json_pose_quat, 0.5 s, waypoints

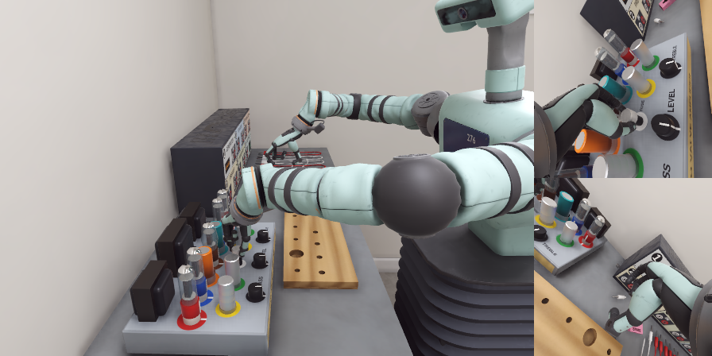R 500 -234 181, 1 0 -100, 100 0 1, 33, tips 12 8 92, 12 71 93, 6 36 62. L 603 86 94, 0 1 -100, -73 68 1, 9, tips 12 -25 104, 12 -57 105, 5 -37 53. Base. Camera 498 717 494, 5 -94 -35, -100 -4 -3
{"right": {"position": [0.500, -0.234, 0.181], "rotation": [0.002, 0.706, 0.709, 0.002], "gripper": 0.033, "thumb": [0.012, 0.008, 0.092], "index": [0.012, 0.071, 0.093], "middle": [0.006, 0.036, 0.062]}, "left": {"position": [0.603, 0.086, 0.094], "rotation": [0.002, -0.401, 0.916, 0.005], "gripper": 0.009, "thumb": [0.012, -0.025, 0.104], "index": [0.012, -0.057, 0.105], "middle": [0.005, -0.037, 0.053]}, "base": [0.000, 0.000, 0.000]}

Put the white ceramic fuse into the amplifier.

{"right": {"gripper": 0.032, "thumb": [0.013, 0.009, 0.091]}, "left": {"position": [0.603, 0.085, 0.093], "rotation": [0.001, -0.013, 1.000, 0.002], "gripper": 0.000, "thumb": [0.013, -0.033, 0.102], "index": [0.014, -0.046, 0.103], "middle": [0.005, -0.038, 0.053]}}
